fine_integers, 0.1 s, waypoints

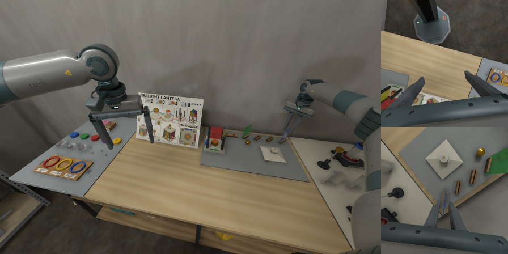R 614 -720 111, -3 -1 -100, 93 37 -3, 27. L 510 115 281, 0 0 -100, 0 100 0, 128. Base. Camera 140 -20 612, 77 -16 -62, -21 -98 0
61445,-72029,11106,-17526,-25890,362,2663,50976,11492,28149,18,-31394,-31,12800,0,0,0

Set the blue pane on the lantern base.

61557,-71999,9520,-17416,-25948,420,2663,50980,11537,28152,16,-31403,-16,12800,-2,13,3
